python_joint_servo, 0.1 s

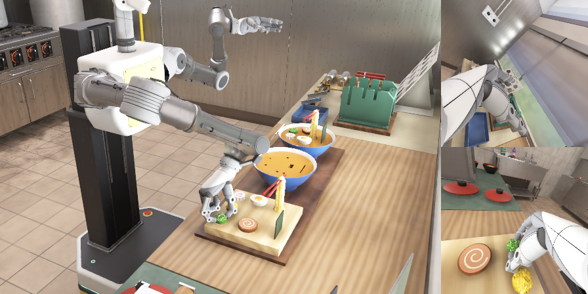R joints 96 50 -110 90 -93 98 5, 591 -302 40, 27 -22 -94, -55 -84 3, 16, tips 16 27 121, 18 72 123, 6 47 76, -11 44 69. L joints 3 60 71 141 -132 97 -70, 402 521 417, 99 -11 -10, -11 -99 -2, 104, tips 9 10 133, 25 -112 135, 6 -113 135, -11 -113 131. Torso joints 562. Base. Camera 1031 -1149 762, -41 79 -46, 89 46 0
right.servo_j([1.678, 0.868, -1.917, 1.570, -1.626, 1.717, 0.088])
right.gripper.move(0.016)
right.move_thumb(0.016, 0.027, 0.121)
right.move_index(0.018, 0.072, 0.123)
right.move_middle(0.006, 0.047, 0.076)
right.move_ring(-0.011, 0.044, 0.069)
left.servo_j([0.059, 1.043, 1.232, 2.469, -2.304, 1.693, -1.227])
left.gripper.move(0.104)
left.move_thumb(0.009, 0.010, 0.133)
left.move_index(0.025, -0.112, 0.135)
left.move_middle(0.006, -0.113, 0.135)
left.move_ring(-0.011, -0.113, 0.131)
torso.move(0.562)
base.move(0.000, 0.000, 0.000)

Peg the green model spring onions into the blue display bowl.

right.servo_j([1.685, 0.873, -1.917, 1.574, -1.623, 1.725, 0.084])
right.gripper.move(0.001)
right.move_thumb(0.016, 0.036, 0.120)
right.move_index(0.018, 0.065, 0.121)
right.move_middle(0.006, 0.047, 0.073)
right.move_ring(-0.011, 0.044, 0.066)
left.servo_j([0.059, 1.043, 1.232, 2.469, -2.303, 1.693, -1.227])
